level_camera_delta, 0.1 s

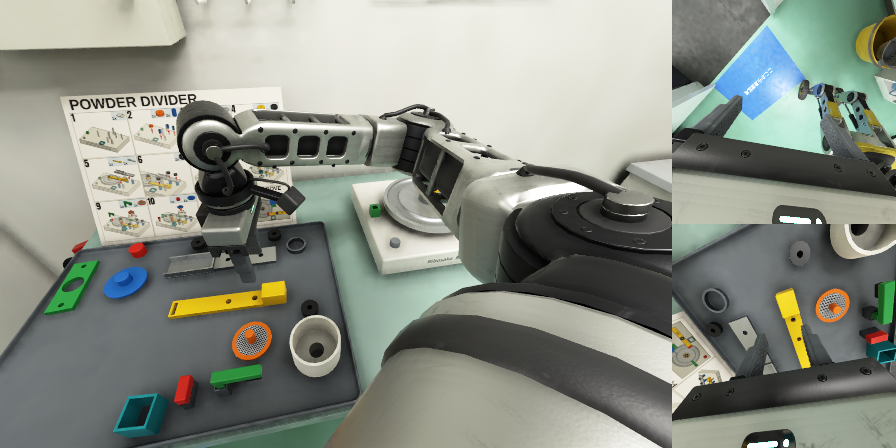R -137 329 277, 0 100 0, 6 0 -100, 48. L -428 224 -287, 0 100 0, 68 0 73, 110. Base. Head -47 42. Camera 422, 0 67 74, 100 0 0

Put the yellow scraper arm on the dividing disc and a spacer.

R480511489500492500500 L500500500 B500500500
